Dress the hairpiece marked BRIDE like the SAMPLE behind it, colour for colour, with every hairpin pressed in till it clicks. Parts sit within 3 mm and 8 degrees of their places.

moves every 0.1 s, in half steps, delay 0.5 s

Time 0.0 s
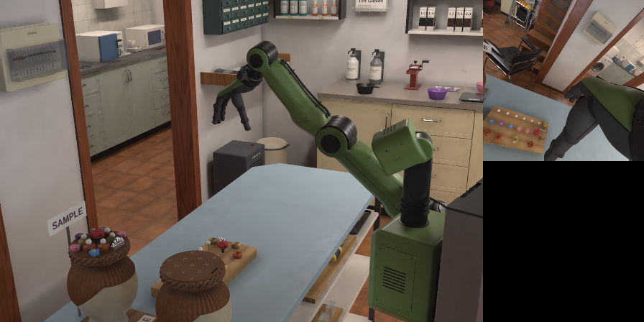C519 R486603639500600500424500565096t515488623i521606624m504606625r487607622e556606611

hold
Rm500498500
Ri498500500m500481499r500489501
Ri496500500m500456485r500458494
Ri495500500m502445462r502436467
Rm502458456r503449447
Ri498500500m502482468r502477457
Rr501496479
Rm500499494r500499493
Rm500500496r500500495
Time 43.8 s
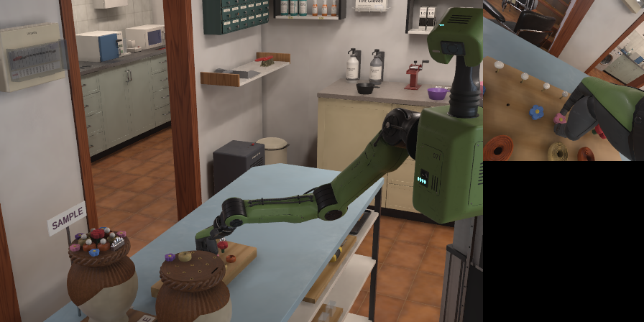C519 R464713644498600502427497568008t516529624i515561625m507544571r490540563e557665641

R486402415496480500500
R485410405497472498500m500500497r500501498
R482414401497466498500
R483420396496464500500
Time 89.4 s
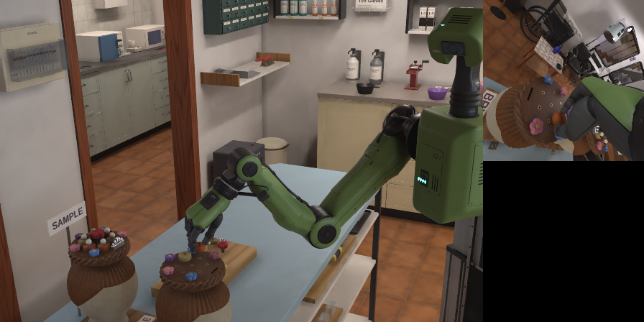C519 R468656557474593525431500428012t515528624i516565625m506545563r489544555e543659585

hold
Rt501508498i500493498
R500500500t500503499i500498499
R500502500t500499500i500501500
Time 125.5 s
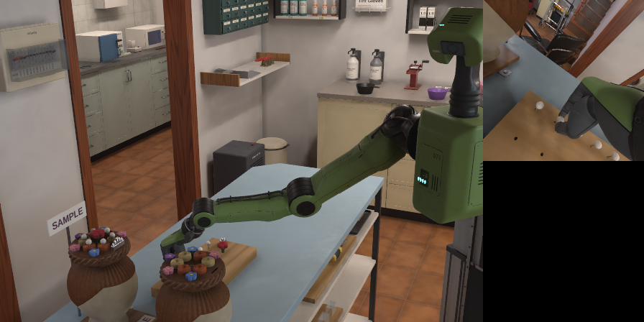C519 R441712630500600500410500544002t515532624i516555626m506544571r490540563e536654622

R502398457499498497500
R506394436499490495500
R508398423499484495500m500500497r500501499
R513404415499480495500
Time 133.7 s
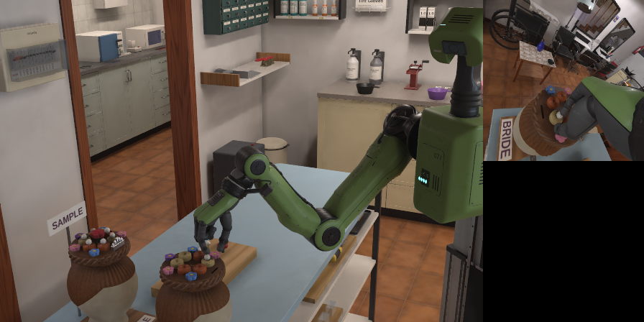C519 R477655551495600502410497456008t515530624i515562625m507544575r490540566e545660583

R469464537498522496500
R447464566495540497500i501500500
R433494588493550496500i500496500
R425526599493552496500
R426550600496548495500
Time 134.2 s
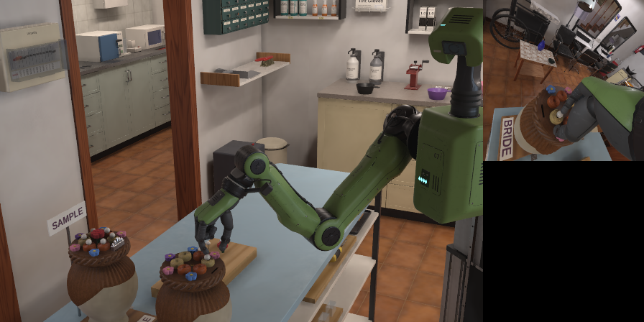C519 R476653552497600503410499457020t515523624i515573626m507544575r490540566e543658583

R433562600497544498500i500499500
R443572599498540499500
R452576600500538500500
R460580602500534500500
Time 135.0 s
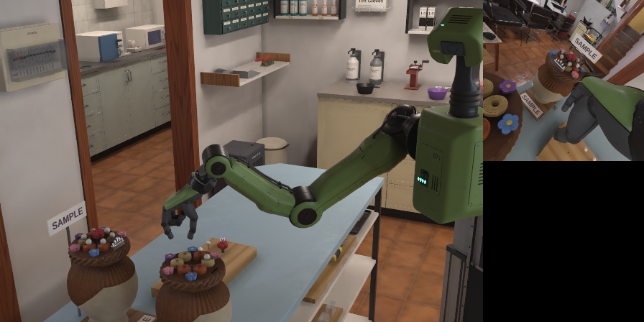C519 R451666589502600496402503520021t515521624i515572626m507544575r490540566e534653608

R498580606503524502500
R505576601503522502500
R509568594503520502500
R511552572503516502500
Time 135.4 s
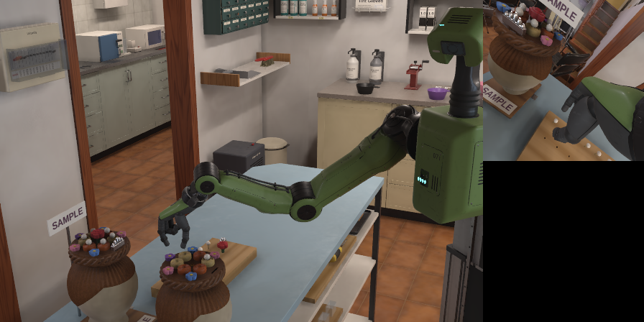C519 R445683611502600497409503541021t515521624i515572626m507544575r490540566e536655619

R510532550502510501500
R506516525
hold
hold
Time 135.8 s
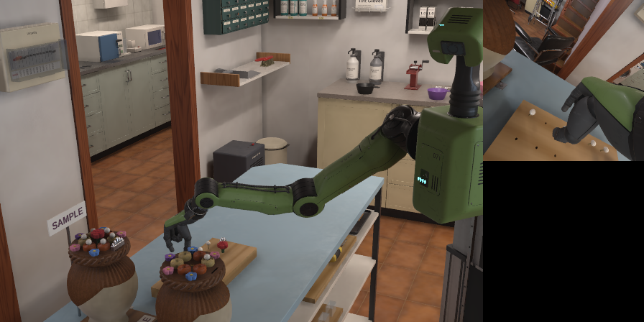C519 R445700633501600499417501556021t515521624i515572626m507544575r490540566e540656628

hold
hold
R501512503500498500500t500503500i500495500
R498524503500496500500t500504500i500494500
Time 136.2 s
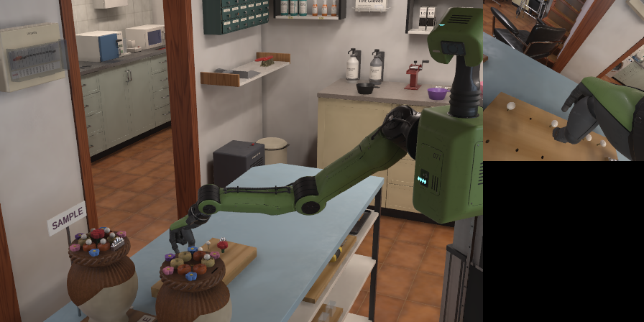C519 R446705639500600500420500560021t515521624i515572626m507544575r490540566e541656630

R499532502500496500500t500504500i500494500
R499532502500496500500t500504500i500494499
R500526500500496500500t500503500i501494500
R498514499t500503500i501494500
R501506498t500504500
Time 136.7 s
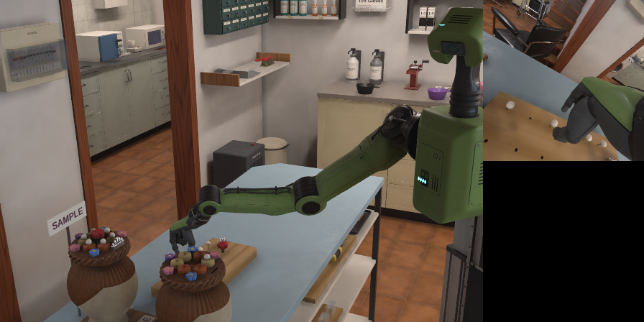C519 R446707640500600500419500559017t515524624i515569626m507544575r490540566e541656630

Ri500494500
Rt499504500i500495500
Rt499504500i500494500
Rt500502500
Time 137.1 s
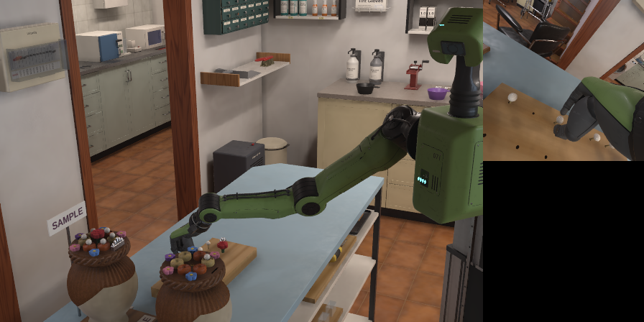C519 R446712640500600500418500557010t515527624i516562626m507544575r490540566e541656629

R500500500t501504499i501495498m500500499
R500498500t501508497i502491496m500500497r500500497
R500482500500502500500t501512496i502488495
R500462500500504500500i502489496m500500497r500500497
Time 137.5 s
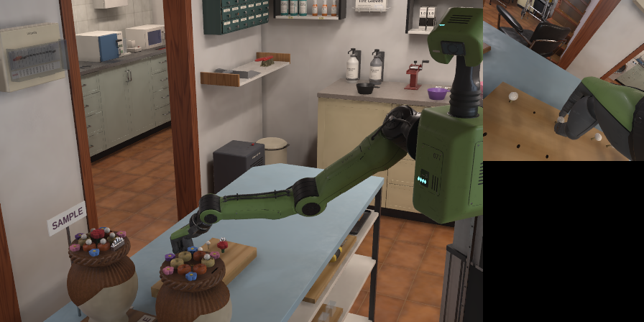C519 R446713640500600500418500557004t515531624i516557626m507544575r490540566e541657629

R499442497500506500500i502489496m500500497r500500497
R499428490500508500500m500500497r500500497
R497408470498504499500m500500497r500500497
R494392448498496499500
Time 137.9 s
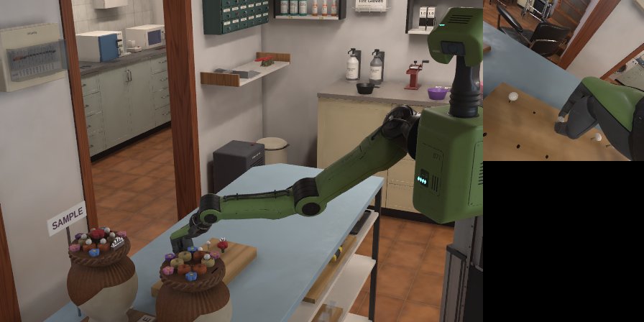C519 R446711640500600500418500557003t515532624i516555625m507544572r490540564e541656629

R496388428498488499500i501488496m500500497r500501497
R499392416497482498500
R502400406498476496500m500500497r500501498
R506404401498472496500
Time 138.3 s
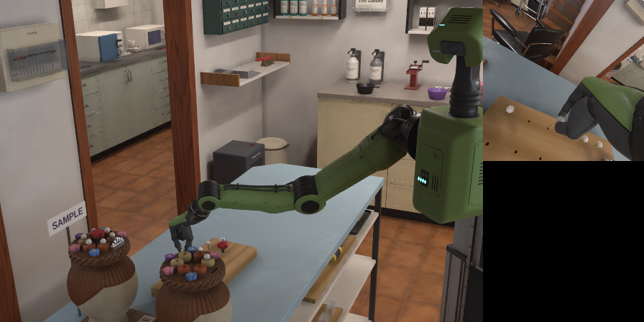C519 R446696637500600500420500561002t515532624i517556625m507544569r490540560e540655630

R512408398498468499500t502511497m500500497r500501498
R516412395498466499500
R521418394501462498500
R524420389501458498500
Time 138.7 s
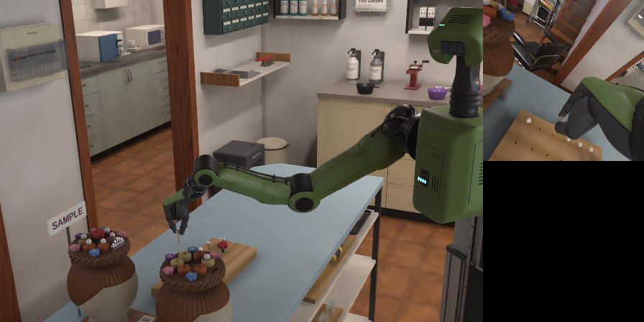C519 R446673620501600498413502550002t515532624i516555626m507544566r490541557e534651623

R531428386502456501500
R537436383503452502500
R544448379504450500500
R548460377504448500500
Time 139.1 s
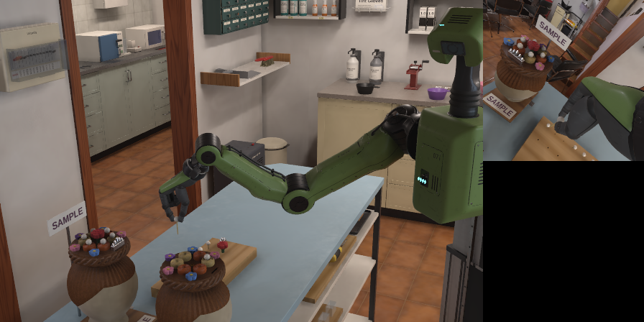C519 R449654598502600498404503527002t516532624i516555626m507544563r490542556e530647611

R550488381504450500500
R547514393504456498500
R533534429502472497500
R517540464499488497500
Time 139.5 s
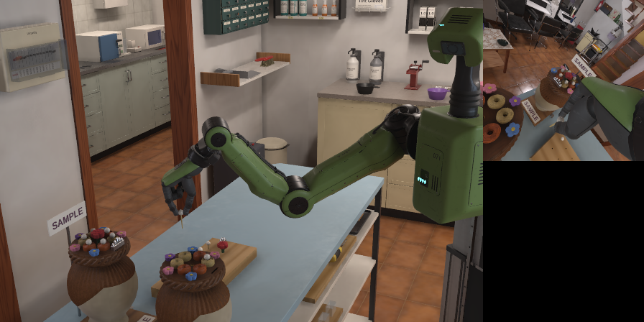C519 R457640574502600502400502492002t516532624i516555626m507544563r490542556e528643595

R507528488498496499500
hold
hold
hold
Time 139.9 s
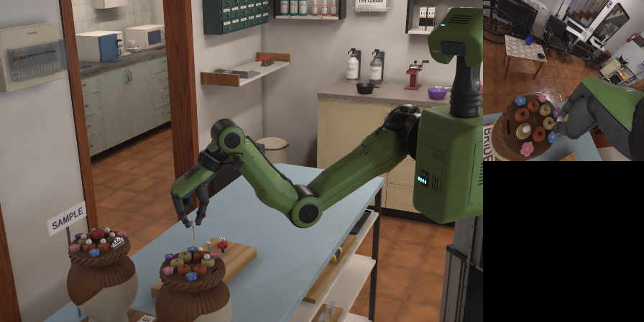C519 R466642553501600506408503462002t516532624i516555626m507544563r490542556e532644582

hold
R500506512499506502500
R503510523496510502500
R505512526496512502500
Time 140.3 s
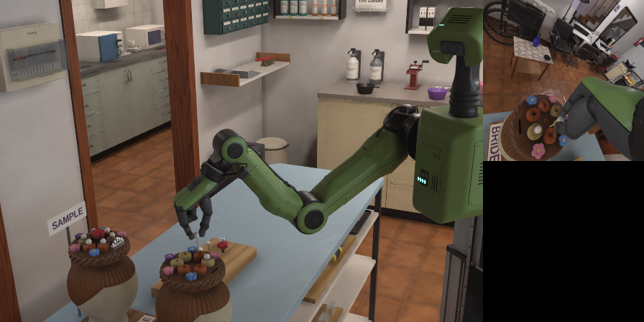C519 R466645552501600505408503460002t516532624i516555626m507544563r490542556e534647581

R504512521495510504500
R502516513498506503500
R501516505499502502500
R502518501
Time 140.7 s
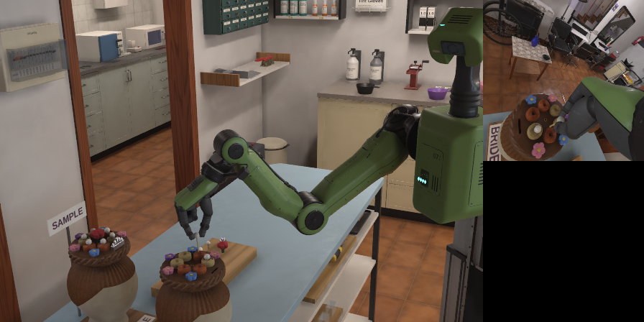C519 R467646553501600504407503463002t516532624i516555626m507544563r490542556e534647582

R500520500
R500520500
R500518500
hold
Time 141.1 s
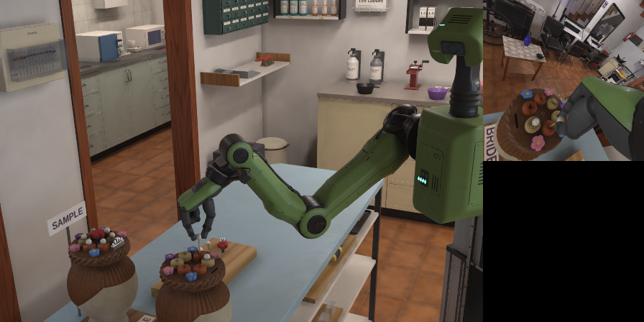C519 R467649557499600502405499468002t516532624i516555626m507544563r490542556e537652586

hold
R500502500
hold
R500502500
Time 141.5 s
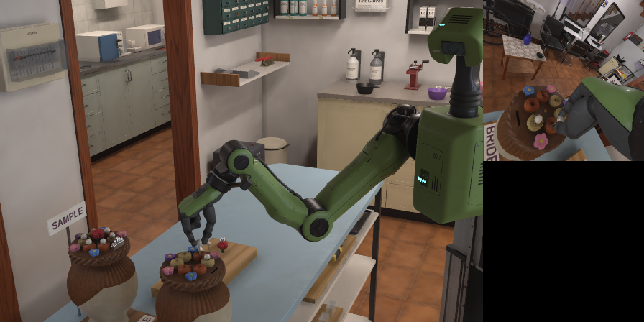C519 R467653557498600502405499468002t516532624i516555626m507544563r490542556e539655587

R500508500
R500512500
R500510500
Rt500511497m500501500r499501500
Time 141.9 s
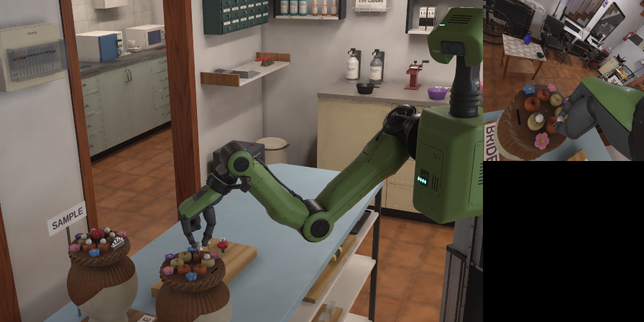C519 R467654557499600502405499468002t516532624i516555626m507544563r490542556e539655587

hold
hold
R500504500t500505499i501494498
R500500500t501500500i500499500m500499500r501499500
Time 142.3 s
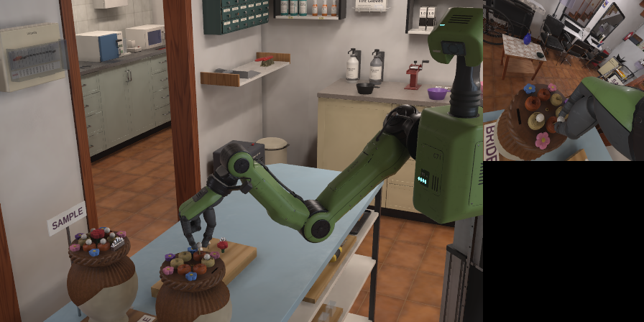C519 R467654557498600502405499468002t516532624i516555626m507544563r490542556e539655587

R502486501t501498500i500501500
R505472503t501497500i500503500
R518470506t500497500i500503500
R530480508t500498500
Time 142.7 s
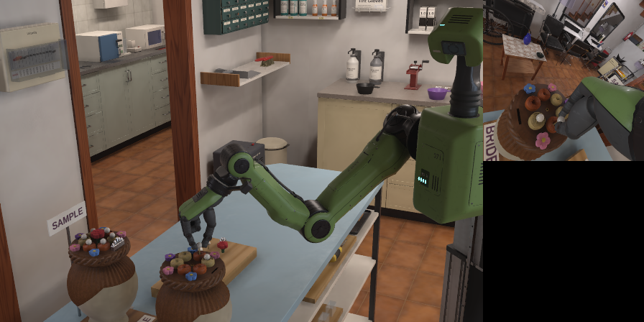C519 R467654557498600502405499468003t515532624i516555626m507545563r489543556e539656587

R525492505t499501500i499506500m500500502r500499504
Rm500499507r500499505
Rm499500506r500499505
Rm499500504r500499506
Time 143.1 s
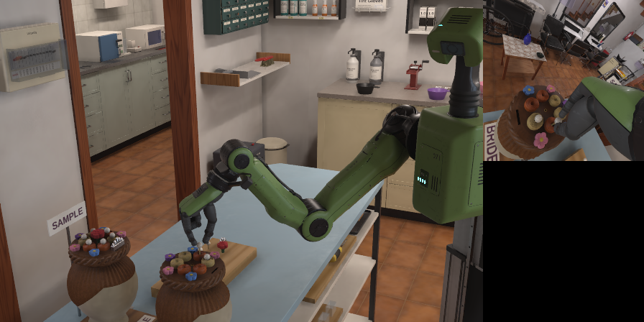C519 R469650557499600502405499468007t516529624i516558626m507544563r490542556e538654587

Rm500500502r500499505
R500504500m500500502r500499504
R500510500m500500502
R500518500m500500502
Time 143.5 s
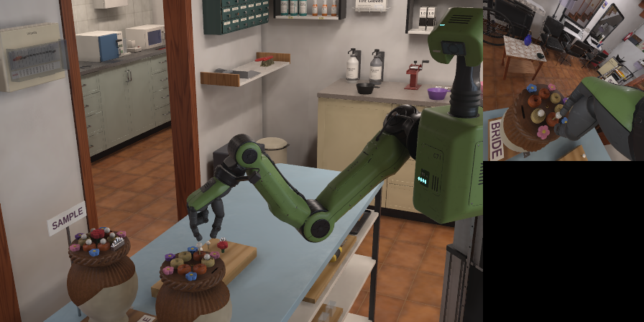C519 R472649558499600502405499468009t515529624i515564626m507543568r490541560e539655587

R500524500m500500502
R502536501m500500502
R502540501i500499499m500500502
R502532501
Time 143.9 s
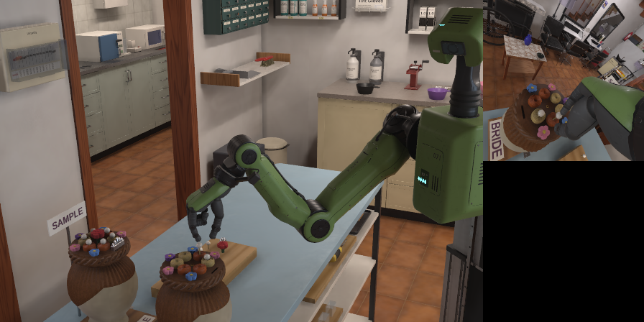C519 R472650558499600502405499468009t515530624i515564626m506543570r490540565e539655587

hold
Ri500499500
hold
R501516503t500494500i500505501
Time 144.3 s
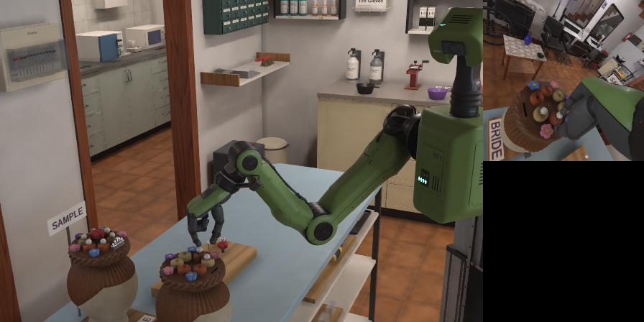C519 R472654558497600501405498468009t515530624i515564625m507543573r490540566e542658588

R500498504t500492500i500509501
R494478510500506496500i500510501
R474462540497522498500
R456464574493538500500i500501500
R443492599493550500500
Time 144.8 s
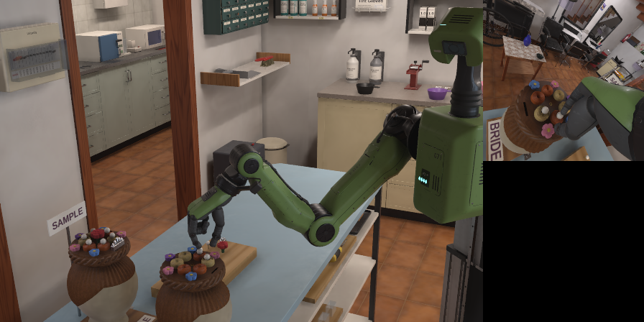C519 R472655558496600501405497468009t515530624i515564625m507543574r490540566e542659588

R437526609492552498500i500498500
R440550609495550497500
R446564605497546498500
R455572606498542499500
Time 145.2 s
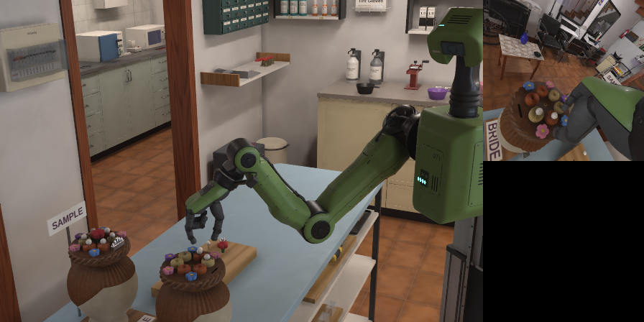C519 R468650564498600500402498479021t515522624i515574626m507543574r490540566e537654593

R464576607498538499500
R474580606500536500500
R480582604501534498500
R488582607503532499500
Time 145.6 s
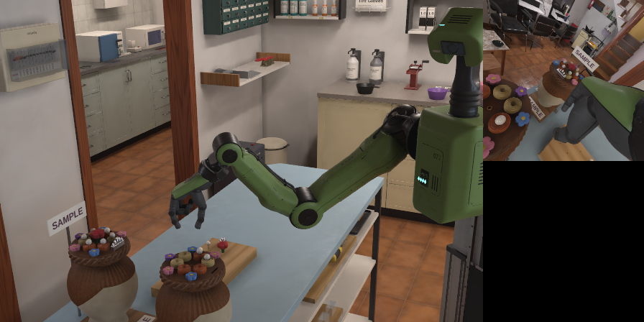C519 R456656586499600496401500516021t515522624i515572626m507543574r490540566e534653608

R495582606503530499500
R502582606503528499500
R509578606504526500500
R516574603504524500500
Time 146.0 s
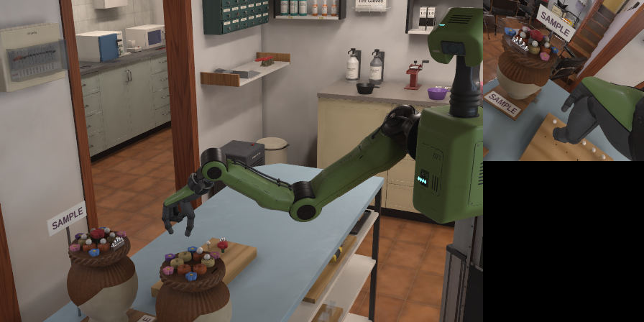C519 R449673608500600495410502543021t515522624i515572626m507543574r490540566e537655620

R519568593505520499500
R518550571504514500500
R515532549503510499500
R509516524
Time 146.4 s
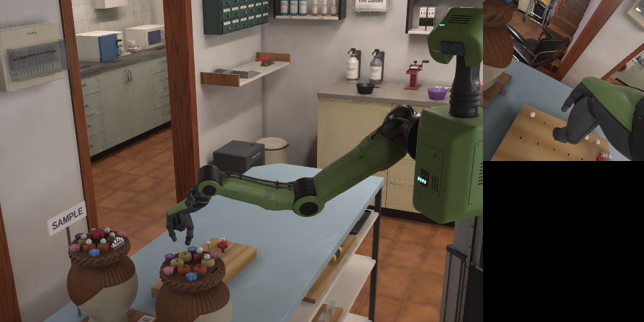C519 R448690630500600496421502562021t515522624i515572626m507543574r490540566e540656630

hold
hold
hold
hold
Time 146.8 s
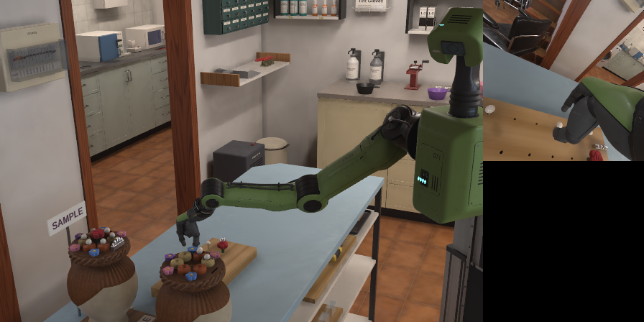C519 R451703648500600500430500572021t515522624i515572626m507543574r490540566e544656636

hold
R501512503t500504501i500494500
R500524504500498500500
R500534504500494500500t500505500i500494500
R499532502499494502500t500506500i500494500
R500526500499496502500t500506500i500494500
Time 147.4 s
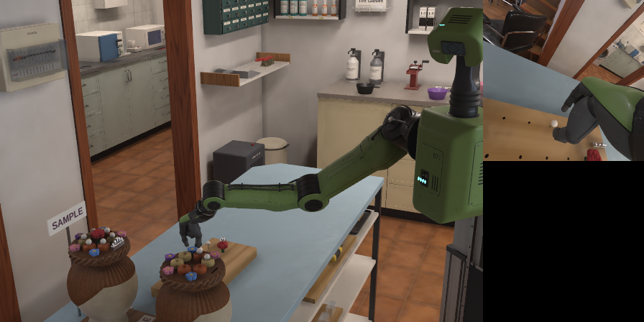C519 R452704650500600500431500573021t515522624i515572626m507543574r490540566e544656636

R501516498500496500500t500505500i500493500
Rt500506500i501493500
Rt500506500i501493500
R500500500t500502499i501496499
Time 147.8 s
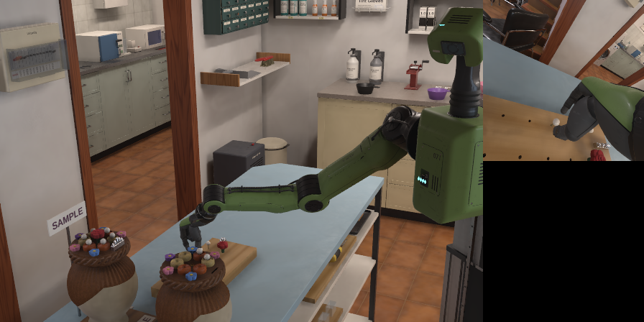C519 R452710651501600500429500571013t515526625i515566626m507543574r490540566e544657635

Rt500505498i501494498
Rt501510497i502490496m500500497r500501498
Rt501513496i502488496r500500497
R500496500m500500497
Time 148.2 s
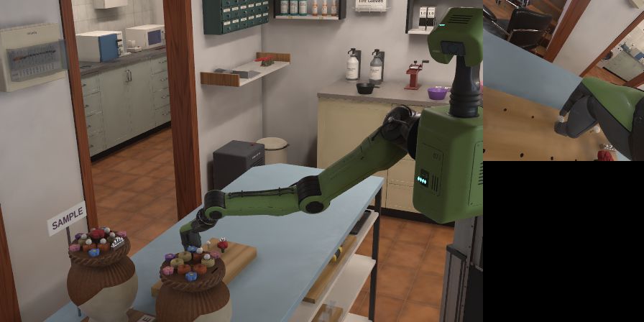C519 R452713651500600500428500569004t515532625i516559626m507543574r490540566e544657635

R500482500500504500500t501513496i501488496m500500497r500500497
R501464498500508500500m500500497r500500497
R500444496500510500500i502487495m500500497
R499428490500508500500m500500497r500500497
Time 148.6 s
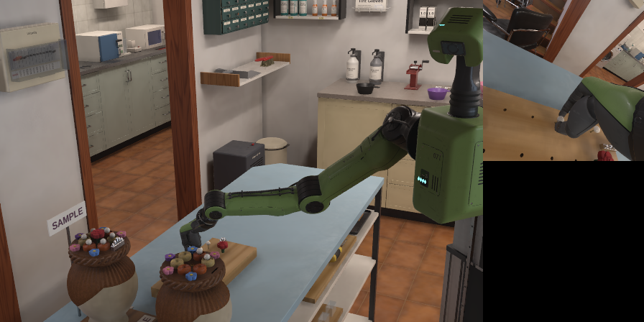C519 R452713651500600500428500569002t515533625i517557626m507543572r490540565e544657635

R494410466497504501500
R491398441496498500500m500500497r500501497
R493396419496490500500
R494402408496482500500
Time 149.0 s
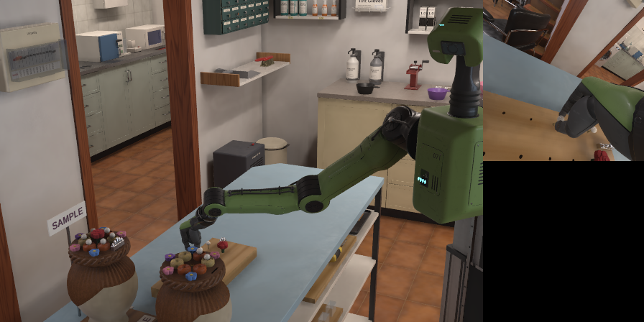C519 R452708650500600500431500572002t515534624i516557626m507543569r490540561e544656636

R497408400496476500500m500501498r500501499
R499412397496472500500
R501414393495470501500
R503418393496466502500m500501499r499501499
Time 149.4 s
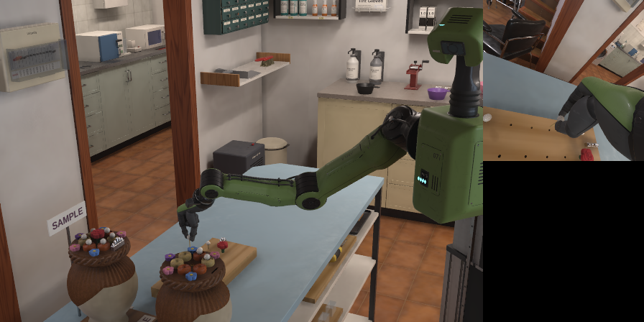C519 R450688642500600498431501573002t515533624i516557626m507544565r490541558e540654633

R507420390499462502500
R511420388499460502500
R515422385500458504500
R516428384502454504500
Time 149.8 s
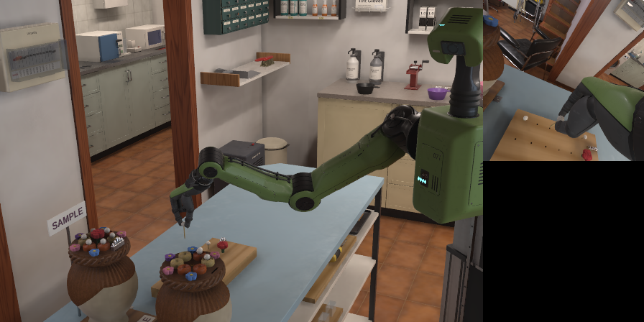C519 R450668621500600495419503559002t515533624i516557626m507545563r490542556e535651624

R518436380504448505500
R516448375507446504500
R514476375508446502500
R508506386509450501500
